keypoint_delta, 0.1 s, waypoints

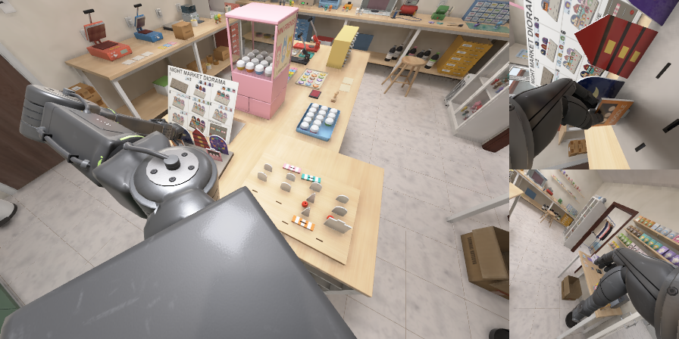R 550 160 -133, 32 92 21, 77 -38 50, 81, tips 13 -10 103, 18 89 104, 3 90 105, -11 90 102, -24 88 86. L -373 565 599, -44 87 21, -34 6 -94, 0, tips 12 -31 104, 20 -43 105, 5 -44 106, -8 -35 50, -18 -35 45. Base. Head 57 54. Camera 1473, 0 80 59, 100 0 0

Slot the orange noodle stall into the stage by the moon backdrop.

R502500500497499499497502501t500500500i500500500r500500500 L499508500504500504501501495t501493498i499503500m500503498r500500500l500500500 B500500499 E499500
